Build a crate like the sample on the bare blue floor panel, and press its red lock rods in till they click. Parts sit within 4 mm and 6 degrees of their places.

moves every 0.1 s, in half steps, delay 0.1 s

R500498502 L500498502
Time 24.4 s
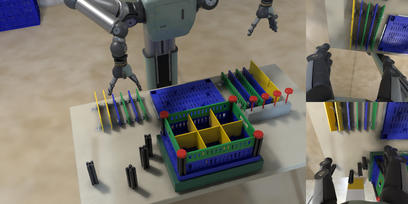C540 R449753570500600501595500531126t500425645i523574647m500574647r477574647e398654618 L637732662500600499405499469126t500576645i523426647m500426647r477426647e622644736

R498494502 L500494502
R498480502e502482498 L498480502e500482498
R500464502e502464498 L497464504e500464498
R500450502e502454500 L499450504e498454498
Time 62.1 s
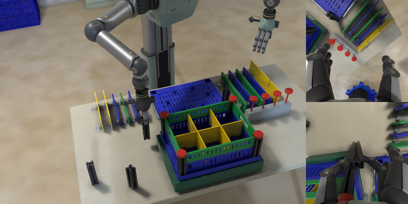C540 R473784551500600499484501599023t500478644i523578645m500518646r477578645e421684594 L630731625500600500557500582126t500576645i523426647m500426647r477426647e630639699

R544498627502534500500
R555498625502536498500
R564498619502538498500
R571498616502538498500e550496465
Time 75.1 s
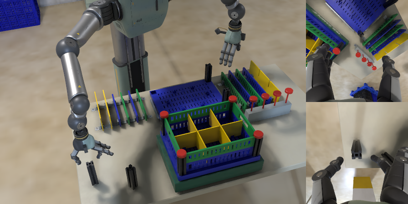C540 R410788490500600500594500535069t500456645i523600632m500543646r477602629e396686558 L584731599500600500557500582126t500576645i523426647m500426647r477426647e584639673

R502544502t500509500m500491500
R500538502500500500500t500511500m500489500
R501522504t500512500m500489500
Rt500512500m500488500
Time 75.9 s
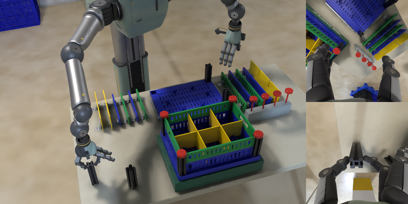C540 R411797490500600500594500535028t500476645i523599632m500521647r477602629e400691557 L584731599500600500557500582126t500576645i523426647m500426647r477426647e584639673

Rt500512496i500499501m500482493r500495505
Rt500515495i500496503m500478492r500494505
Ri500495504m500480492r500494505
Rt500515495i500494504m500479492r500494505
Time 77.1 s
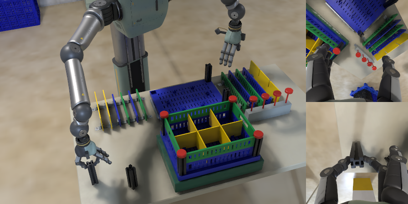C540 R410797490500600500594500535024t500478645i523585642m500520646r477586642e399691558 L584731599500600500557500582126t500576645i523426647m500426647r477426647e584639673

R513456529i500503498r500499500
R531458559500502500500
R544468584t500508498m500488497
R554478600500502498500t500509497m500486495r500498501
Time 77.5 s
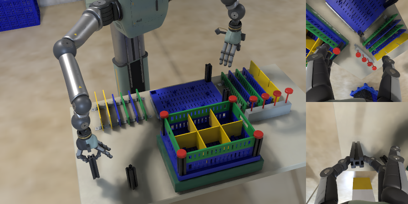C540 R415789498500600500594500534024t500477645i523586642m500520646r477584642e386684562 L584731599500600500557500582126t500576645i523426647m500426647r477426647e584639673

R560486610500502498500t500511496m500484494r500496502e452488525
R562490610500502500500t500512496m500481493
R564492610502502500500t500514495m500480492
R566492609502502498500m500479491r500498501
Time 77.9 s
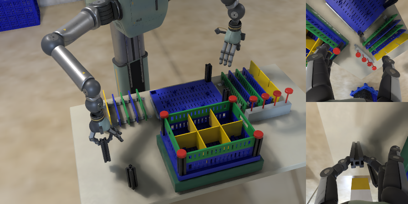C540 R428787521500600499595500532023t500478644i523586642m500519646r477581644e377683567 L584731599500600500557500582126t500576645i523426647m500426647r477426647e584639673

R571490606500504498500r500498501
R574490602t500514495
R578490599502502498500e537494479 L499498504e497502493
R583490594502502498500e555492470 Le497504495
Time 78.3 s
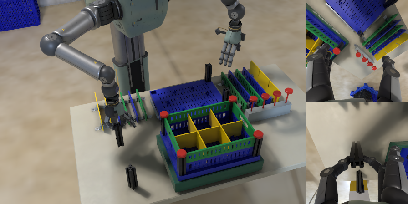C540 R441785541501600499595499530023t500478644i523586642m500519646r477579645e377684566 L584731599500600500557500582126t500576645i523426647m500426647r477426647e584639673

R590490589500502498500e568494467
R593490586500502498500e580496465
R596490582502504498500e599496465
R597490578
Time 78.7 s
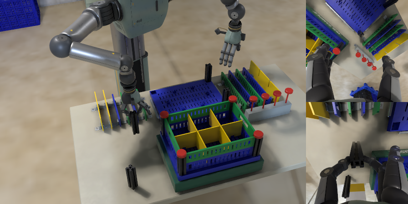C540 R460784560502600499596498529023t500478644i523586642m500519646r477579645e392682560 L584731599500600500557500582126t500576645i523426647m500426647r477426647e584640673

R601490577500502498500
R601492575500502498500
R594494570e620502493 Le497502495
R583502563500502498500e612506500
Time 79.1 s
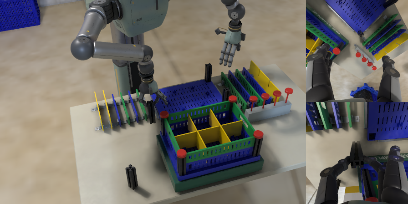C540 R482782577503600499596498527023t500478644i523586642m500519646r477579645e416683554 L584731599500600500557500582126t500576645i523426647m500426647r477426647e584639673

R562514547e581512504
R535526527500502498500
R512524511
R501512504
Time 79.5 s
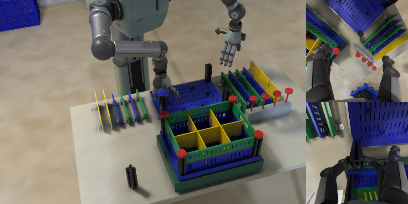C540 R497786587503600499597497525023t500478644i523586642m500519646r477579645e435686555 L584731600500600500557500582126t500576645i523426647m500426647r477426647e584639673

hold
hold
hold
hold
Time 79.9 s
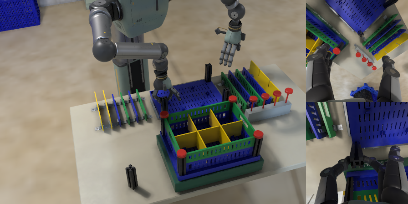C540 R497787587503600499597497525023t500478644i523586642m500519646r477579645e435686555 L584731599500600500557500582126t500576645i523426647m500426647r477426647e584639673

hold
R498500498
hold
hold
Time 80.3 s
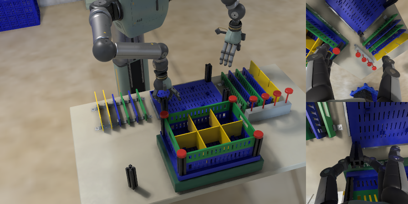C540 R497788587503600499597497525023t500478644i523586642m500519646r477579645e435686555 L584731599500600500557500582126t500576645i523426647m500426647r477426647e584639673

hold
R500500502
R502504500500498502500
R502508498502496502500
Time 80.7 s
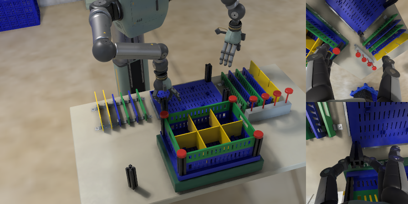C540 R497788586503600499597497525023t500478644i523586642m500519646r477579645e436687555 L584731599500600500557500582126t500576645i523426647m500426647r477426647e584639673

R502508498
R502508500500498500500
R502508502
R500508502
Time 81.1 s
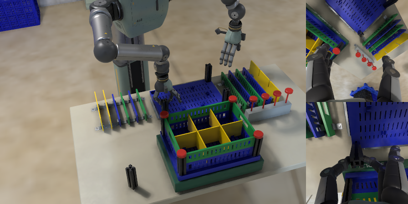C540 R498790586502600500596498528023t500478644i523587642m500519646r477579645e437688555 L584731599500600500557500582126t500576645i523426647m500426647r477426647e584639673

R498510502
R498498502
hold
hold
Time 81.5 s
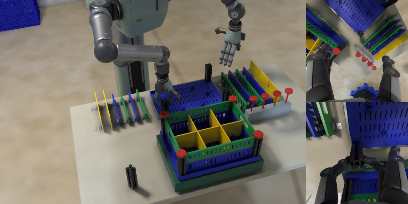C540 R498790586502600500596498528023t500478644i523587642m500519645r477579645e437688555 L584731600500600500557500582126t500576645i523426647m500426647r477426647e584639673

hold
hold
hold
hold
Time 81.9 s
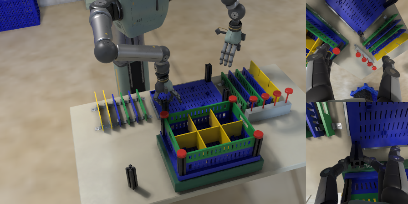C540 R498790586502600500596498528023t500478644i523587642m500519645r477579645e437688555 L584731599500600500557500582126t500576645i523426647m500426647r477426647e584639673

R498502502
R498506502
R498510502
R497514504
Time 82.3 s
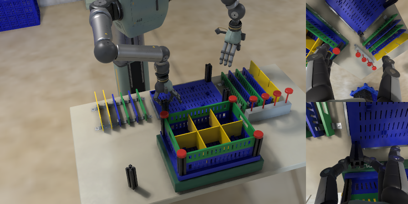C540 R498791586503600500596498528022t500478644i523587642m500519645r477579645e436688555 L584731600500600500557500582126t500576645i523426647m500426647r477426647e584639673

R497518504
R498498502
hold
hold
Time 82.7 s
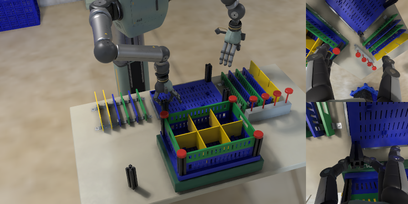C540 R498791586502600500596498528022t500478644i523587642m500519645r477579645e436689555 L584731599500600500557500582126t500576645i523426647m500426647r477426647e584639673

hold
hold
hold
R497490504
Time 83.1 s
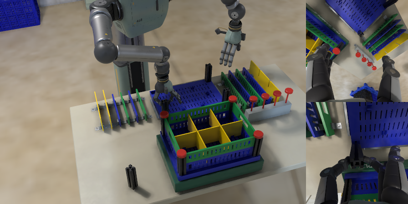C540 R498791586502600500596498528022t500478644i523587642m500519645r477579645e436689555 L584731599500600500557500582126t500576645i523426647m500426647r477426647e584639673

R497484505
R496484509
R496488511502500500500
R496492507
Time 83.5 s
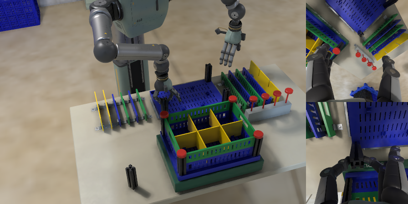C540 R497789587502600500596498528022t500478644i523587642m500519645r477579645e436688555 L584731599500600500557500582126t500576645i523426647m500426647r477426647e584639673

hold
hold
hold
R500500500
R500504498
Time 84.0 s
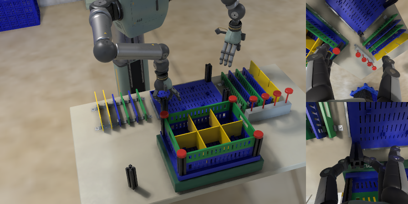C540 R497788587502600501596498528022t500478644i523587642m500519645r477579645e436687555 L584731599500600500557500582126t500576645i523426647m500426647r477426647e584639673

R501506496498500498500
R501506496
R500508498
R500508500500500498500
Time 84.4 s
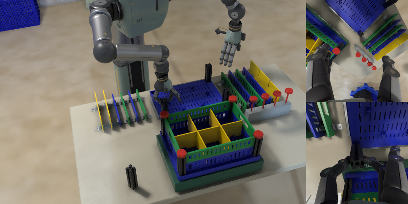C540 R497790586503600500596497528022t500478644i523587642m500519645r477579645e436688555 L584731599500600500557500582126t500576645i523426647m500426647r477426647e584639673

R500508502
R498508502
R498510502
R498498502
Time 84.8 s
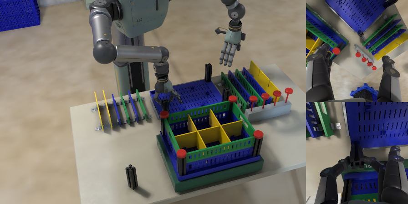C540 R498791586504600500596496528022t500479644i523587642m500519645r477579645e435689555 L584731600500600500557500582126t500576645i523426647m500426647r477426647e584639673

hold
hold
hold
hold
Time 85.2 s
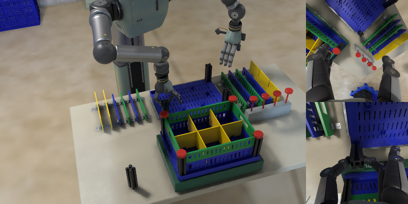C540 R498791586504600501596496528022t500478644i523587642m500519645r477579645e435689555 L584731599500600500557500582126t500576645i523426647m500426647r477426647e584639673

hold
R497500504
R497502504
R498508502
R498512502
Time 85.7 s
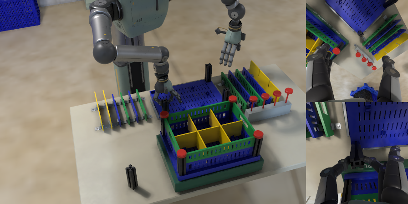C540 R498791586504600501596496528022t500478644i523587642m500519645r477579645e435689555 L584731599500600500557500582126t500576645i523426647m500426647r477426647e584639673

R497514504
R500498502500500500500
R498498502
hold
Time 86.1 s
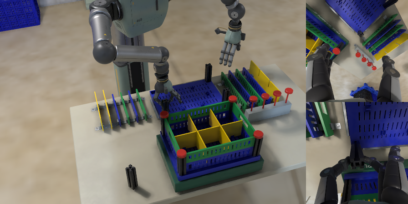C540 R498791586504600500596496528022t500478644i523587642m500519645r477579645e435690555 L584731600500600500557500582126t500576645i523426647m500426647r477426647e584639673

hold
hold
hold
hold
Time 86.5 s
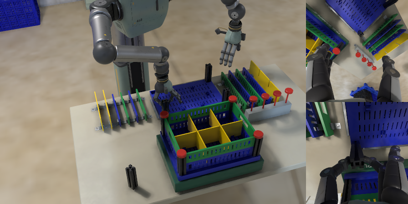C540 R498791586504600501596496528022t500478644i523587642m500519645r477579645e435689555 L584731600500600500557500582126t500576645i523426647m500426647r477426647e584639673

R497502504
hold
R498504502
R498502502
R497500504
hold
R500498500
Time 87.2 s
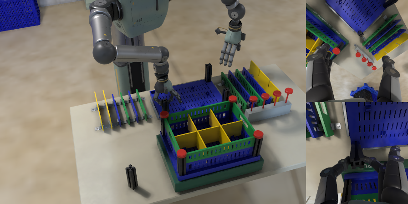C540 R498791586504600501596496528022t500479644i523587642m500519645r477579645e435690555 L584731599500600500557500582126t500576645i523426647m500426647r477426647e584639673

R500496498
R498498500
R498496500
R498496502
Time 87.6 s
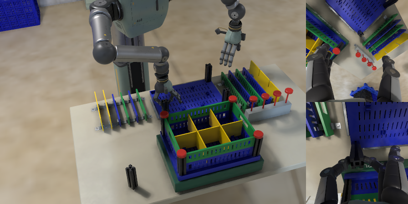C540 R498791586504600501596496528022t500478644i523587642m500519645r477579645e435689555 L584731599500600500557500582126t500576645i523426647m500426647r477426647e584639673

R498498502
R498502502
R500504502
R500504502
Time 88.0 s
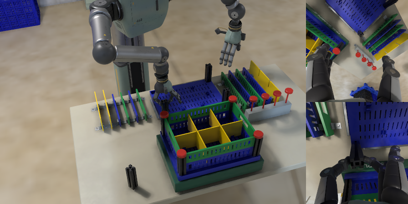C540 R498791586504600501596496528022t500478644i523587642m500519645r477579645e435690555 L584731599500600500557500582126t500576645i523426647m500426647r477426647e584639673

R498504502
R498504502
R500504502
R500506502
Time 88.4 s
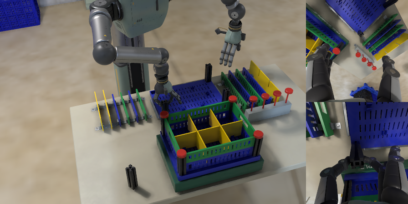C540 R498792586504600501596496528022t500478644i523587642m500519645r477579645e435690555 L584731599500600500557500582126t500576645i523426647m500426647r477426647e584639673

R500506502
R500506502
R498506502
R498506502
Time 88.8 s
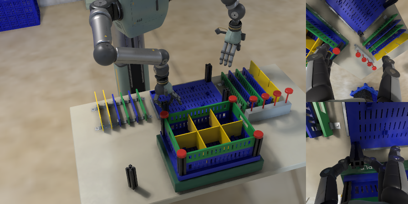C540 R498794586504600500596496528022t500478644i523587642m500519645r477579645e435691555 L584731599500600500557500582126t500576645i523426647m500426647r477426647e584639673

R500506502
R500506502
R500506502
R498506502
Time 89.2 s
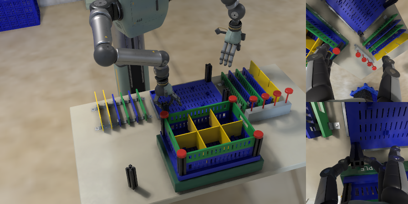C540 R498796586504600501596496528022t500478644i523587642m500519645r477579645e435693555 L584731599500600500557500582126t500576645i523426647m500426647r477426647e584639673

R498506502
R498508500500500502500
hold
R498506502
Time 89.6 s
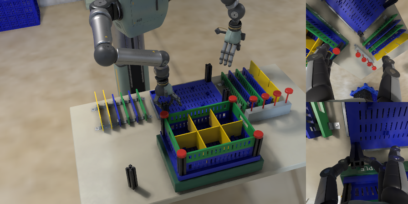C540 R498796586503600500596497528022t500479644i523587642m500519645r477579645e436693555 L584731600500600500557500582126t500576645i523426647m500426647r477426647e584639673

hold
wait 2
R498498502
hold
R500500500
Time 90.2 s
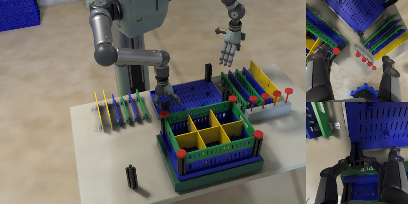C540 R498796586503600500596497528022t500478644i523587642m500519645r477579645e436693555 L584731600500600500557500582126t500576645i523426647m500426647r477426647e584639673

hold
hold
Rt500507498i500501499m500490497
R498498502t500501500i500501500m500499500
Rt500499500m500501500
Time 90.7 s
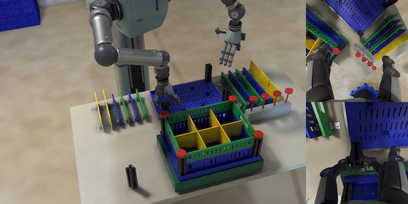C540 R498796586503600500596497528023t500478644i523586642m500519645r477579645e436693555 L584731600500600500557500582126t500576645i523426647m500426647r477426647e584639673

R500496502i500501499
Rt500499500
R500492502t500499500m500501500r500502499
R498470502t500495500m500504500r500503499
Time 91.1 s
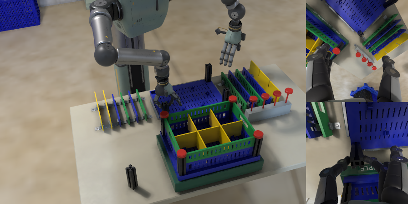C540 R498795586503600500596497528027t500476644i523586642m500521646r477579645e436693555 L584731599500600500557500582126t500576645i523426647m500426647r477426647e584639673

R496444499t500490500i500509494m500510500r500513493
R489416492500498500500t500487500i500512491m500513501r500513492e487430495 Le499502496
R480396480t500487500i500511492m500514501r500511493e474408499
R463398460500496502500t500487500i500509493m500513500r500505496e445404499
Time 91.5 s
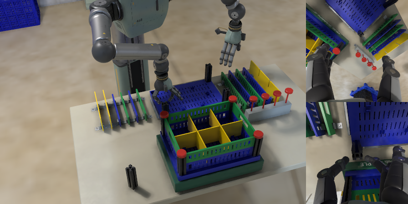C540 R497781584503600500596497528047t500467645i523594636m500532646r477591639e432679555 L584731599500600500557500582126t500576645i523426647m500426647r477426647e584639673

R445414438500492502500i500506495m500509500r500511491e424422505
R430440419500490502500e409450508
R423464407500490502500r500509492
R421478403500490502500i500503497r500506494
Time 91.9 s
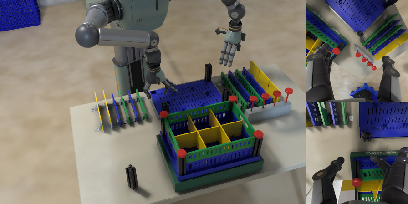C540 R484765569503600500594498534067t500457645i523600631m500542646r477598633e412667556 L584731600500600500557500582126t500576645i523426647m500426647r477426647e584639673

R422486401500490502500m500501500r500504496
R421488403498490502500r500502498
R421488405498490502500e446500516
R424488410499488504500e456494514
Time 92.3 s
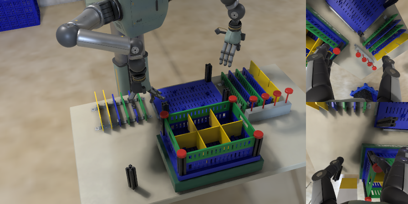C540 R467762547502600500591498541069t500456645i523600631m500543646r477598633e395668560 L584731599500600500557500582126t500576645i523426647m500426647r477426647e584639673

R431488415498490502500r500502498e471498511
R446492434498492502500r500505496
R464494456
R482496480
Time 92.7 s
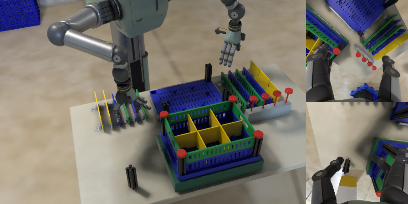C540 R453760530501600501588499547069t500456645i523600631m500543646r477598633e389668562 L584731599500600500557500582126t500576645i523426647m500426647r477426647e584639673

hold
Rr500502498
R501498504
hold
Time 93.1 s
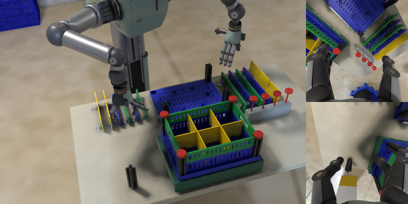C540 R452760528501600500588499547069t500456645i523600631m500543646r477601631e389668562 L584731599500600500557500582126t500576645i523426647m500426647r477426647e584639673

R500498502500498500500r500502498
Rr500503497 B499499504
B497495517
B495489534
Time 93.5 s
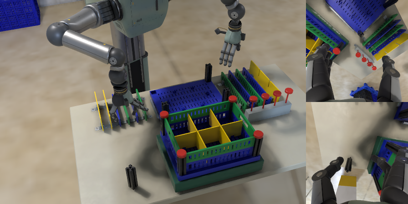C540 R453760528501600500587499549069t500456645i523600631m500543646r477601631e390668561 L584731600500600500556500583126t500576645i523426647m500426647r477426647e583639675

B493484549
B491481559
B491479564
B491479565
